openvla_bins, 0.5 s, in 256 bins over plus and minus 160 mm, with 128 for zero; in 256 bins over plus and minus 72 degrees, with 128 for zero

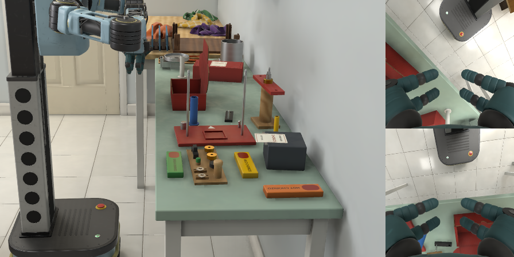R -209 -197 1953, -2 94 35, 4 -34 94, 33, tips 19 -24 109, 19 25 109, -19 25 109, -19 -24 109. L -232 -279 2176, -2 93 36, -83 -21 52, 34, tips 19 25 110, 19 -25 110, -19 -25 109, -19 25 109. Base. Camera 644, 2 -94 -35

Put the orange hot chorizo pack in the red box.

128 128 128 128 128 128 75 128 128 128 128 128 128 128 128 128 128 128 128 128 128 128 128 128 128 76 128 128 128 128 128 128 128 128 128 128 128 128 129 42 130
